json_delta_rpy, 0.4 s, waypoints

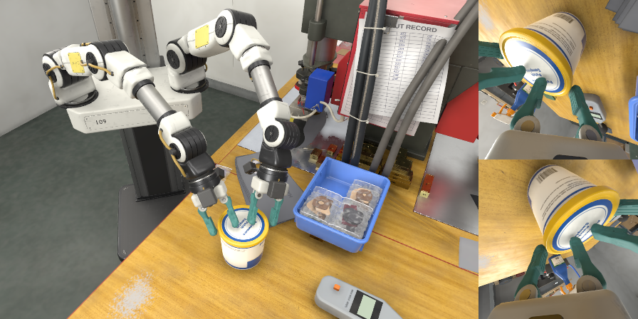R 636 172 119, 56 26 -79, 4 94 34, 36. L 640 262 119, 46 -32 -83, 5 94 -34, 36. Camera 1123 88 737, -73 18 -65, 24 97 0

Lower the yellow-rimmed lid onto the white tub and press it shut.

{"right": {"position": {"x": -1.4, "y": 1.9, "z": -10.2}, "rotation": {"roll": 0.2, "pitch": 0.3, "yaw": 0.1}, "grip": 0.49}, "left": {"position": {"x": -0.7, "y": -3.3, "z": -10.3}, "rotation": {"roll": -0.5, "pitch": 0.3, "yaw": 0.0}, "grip": 0.46}}
